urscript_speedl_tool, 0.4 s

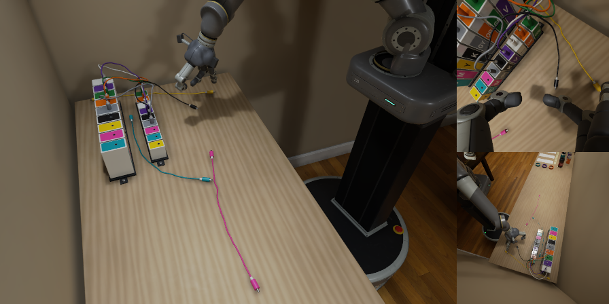R -146 678 1024, -40 91 -6, 49 27 83, 36, tips 0 -31 158, 30 124 157, 0 28 160, -30 125 157. Base. Camera 813, 0 70 71, 100 0 0

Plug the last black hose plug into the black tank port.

speedl(in_tool([0.012, 0.079, 0.060, -0.35, -0.50, 0.12]), a=5)
rq_move(195)
set_thumb([0.000, 0.000, 0.000])
set_index([0.000, 0.000, 0.000])
set_middle([0.000, 0.000, 0.000])
set_ring([0.000, 0.000, 0.000])
set_base([0.000, 0.000, 0.000])
